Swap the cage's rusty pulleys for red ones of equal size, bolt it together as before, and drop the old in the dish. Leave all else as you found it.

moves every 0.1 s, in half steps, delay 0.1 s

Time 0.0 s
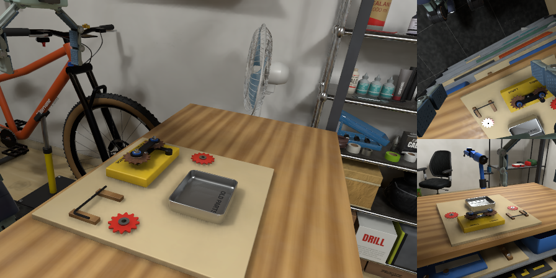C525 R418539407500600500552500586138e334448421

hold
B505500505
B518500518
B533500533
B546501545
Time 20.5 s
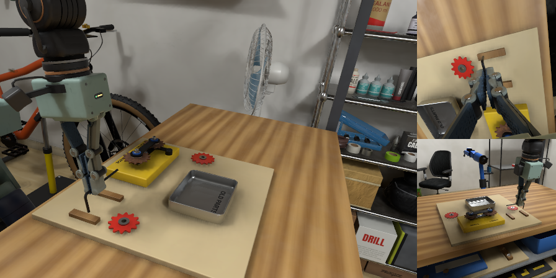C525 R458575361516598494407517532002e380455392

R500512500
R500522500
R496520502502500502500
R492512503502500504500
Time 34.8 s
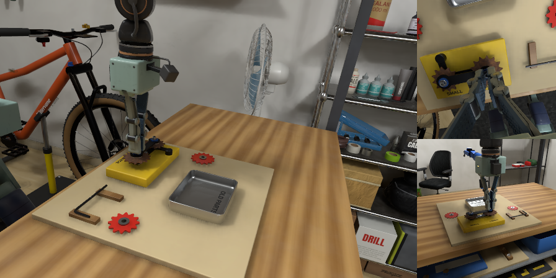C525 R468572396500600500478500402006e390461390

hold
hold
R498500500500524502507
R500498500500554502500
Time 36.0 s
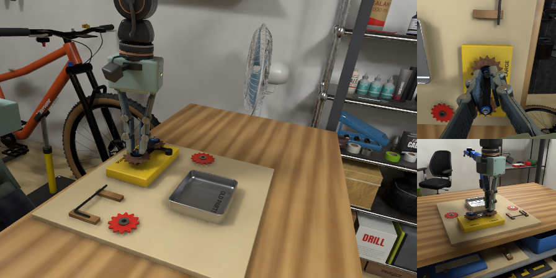C525 R468572396500600500403500525013e391459400

R500500500500618500500
R500500500500618500500
R500500500500618500500
R500500500500618500500
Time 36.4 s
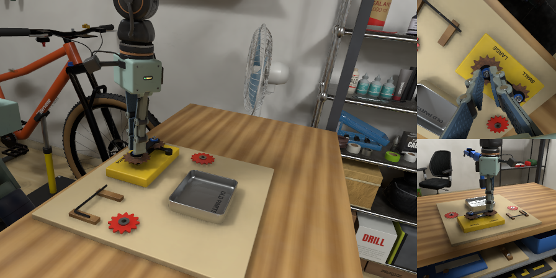C525 R468572396500600500449500586013e392459404

R500500500500616500500
R500500500500618500500
R500500500500618500500
R500500500500616500500
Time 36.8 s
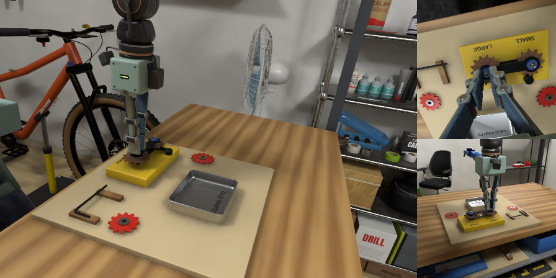C525 R468572396500600500536500593013e392459408

R500500500500618500500
R500500500500618500500
R500502500500618500500e505504533
R500502500500616500500
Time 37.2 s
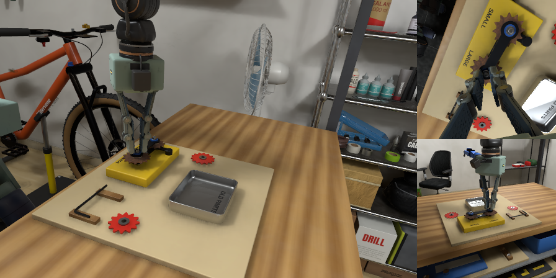C525 R468572396500600501595500531013e393460413

R500500500498618500500
R500498500498618500500
R500500500500616500500
R500502500500618500500
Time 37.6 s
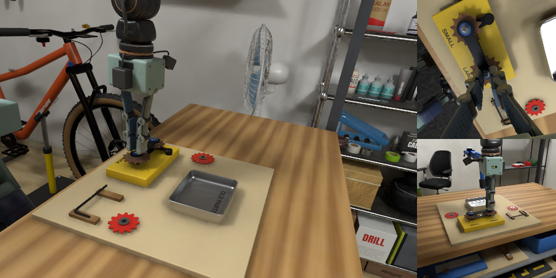C525 R468572396500600500583500445013e394461420

R500502500500618500500
R500500502500612500500
R500502500500594500500
R500502500500568500487
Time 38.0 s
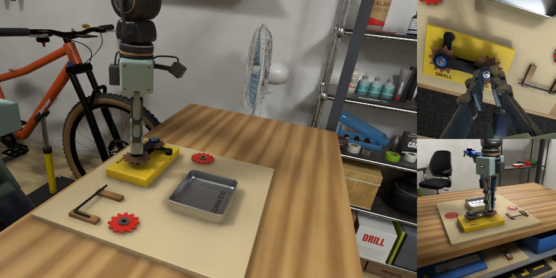C525 R468572396499600500513500401014e396462426

R500502500500536500500
R500500500500508500500
R500502500500476500500
R500502500500448500500
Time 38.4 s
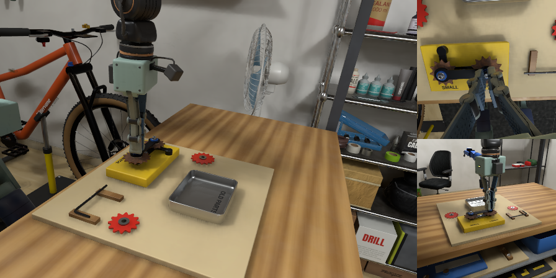C525 R468572396500600500492500400007e397463428

R500502500500418500500
R500502500500394500500
R500502500500384500500
R500502498500382500500
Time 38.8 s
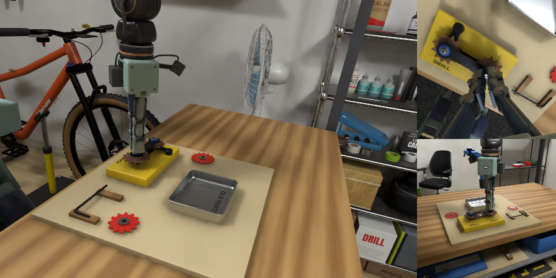C525 R468572396500600500555500417006e395462424

R500502498500380500500
R500502498500382500500
R500502498500384500500
R500502498500382500500
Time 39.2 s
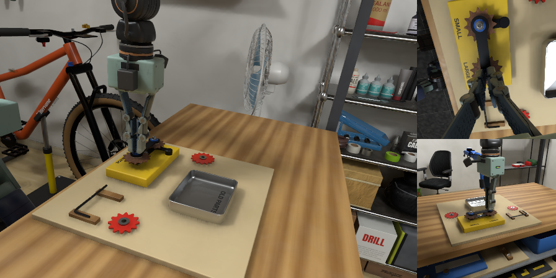C525 R468572396500600500600500492006e394460418

R500502498500382500500
R502502498500382500500
R502502498500382500500
R502502498500382500500
